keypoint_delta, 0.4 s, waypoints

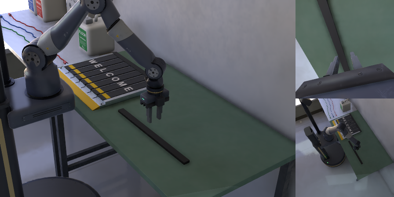R 41 953 1488, -1 100 0, 81 0 59, 37. Base. Camera 1026, 1 50 87, 100 -2 0

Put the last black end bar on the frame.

R506501457501501500501501500
